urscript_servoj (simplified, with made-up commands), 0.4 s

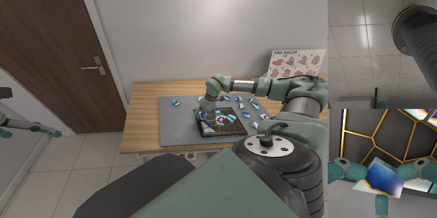R joints 50 84 -69 111 -126 88 44, 351 -481 49, 0 1 -100, -74 67 0, 42, tips 0 -29 133, 25 13 132, -25 14 132. L joints 106 49 -81 120 -116 129 -62, 395 220 316, 0 0 -100, 0 -100 0, 142, tips 0 82 147, 71 -41 147, -71 -41 147. Torso joints 428. Base. Head -31 48. Camera 92 -42 611, 57 -34 -75, -51 -86 0
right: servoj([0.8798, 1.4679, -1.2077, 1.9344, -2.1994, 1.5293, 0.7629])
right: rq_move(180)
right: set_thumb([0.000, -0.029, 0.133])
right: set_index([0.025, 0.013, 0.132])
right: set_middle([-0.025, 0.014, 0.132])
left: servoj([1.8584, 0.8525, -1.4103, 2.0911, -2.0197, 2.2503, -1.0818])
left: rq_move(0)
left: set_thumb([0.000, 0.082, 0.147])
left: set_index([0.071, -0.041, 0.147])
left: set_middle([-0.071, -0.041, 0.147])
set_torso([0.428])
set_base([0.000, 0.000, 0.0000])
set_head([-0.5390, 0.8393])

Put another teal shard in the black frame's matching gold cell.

right: servoj([0.8754, 1.4706, -1.2078, 1.9261, -2.2049, 1.5274, 0.7760])
right: rq_move(206)
right: set_thumb([0.000, -0.026, 0.131])
right: set_index([0.016, 0.010, 0.128])
right: set_middle([-0.016, 0.010, 0.128])
set_base([0.000, 0.000, -0.0003])
set_head([-0.5366, 0.8385])
